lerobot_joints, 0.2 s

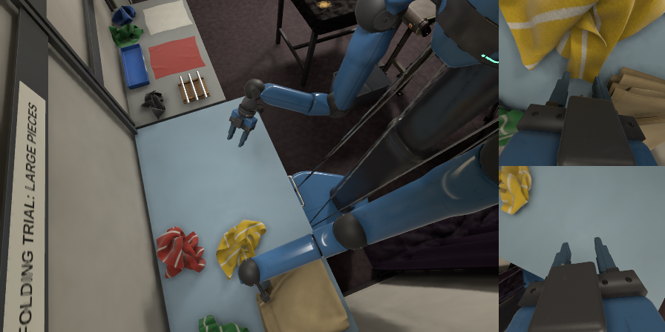R joints 23 -7 116 27 -87 -54, 471 -271 984, 49 29 -82, 56 -83 4, 47. L joints 0 28 48 0 -76 -90, 582 219 824, 0 0 -100, -100 0 0, 45. Torso joints 797. Base. Camera 556 224 1826, -10 -39 -91, -94 34 -4
{"right_j1.pos": 23.1, "right_j2.pos": -6.7, "right_j3.pos": 116.2, "right_j4.pos": 27.5, "right_j5.pos": -87.2, "right_j6.pos": -53.7, "right_grip.pos": 50, "left_j1.pos": 0.4, "left_j2.pos": 28.0, "left_j3.pos": 48.4, "left_j4.pos": -0.1, "left_j5.pos": -76.5, "left_j6.pos": -90.2, "left_grip.pos": 48, "t1.pos": 796.5, "forward.pos": 0.0, "left.pos": 0.0, "turn_left.pos": 0.0}

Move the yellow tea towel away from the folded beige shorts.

{"right_j1.pos": 23.0, "right_j2.pos": -6.7, "right_j3.pos": 116.1, "right_j4.pos": 27.4, "right_j5.pos": -87.2, "right_j6.pos": -53.6, "right_grip.pos": 50, "left_j1.pos": 0.5, "left_j2.pos": 28.0, "left_j3.pos": 47.9, "left_j4.pos": 0.1, "left_j5.pos": -75.7, "left_j6.pos": -90.4, "left_grip.pos": 43, "t1.pos": 796.4, "forward.pos": 0.0, "left.pos": 0.0, "turn_left.pos": 0.0}
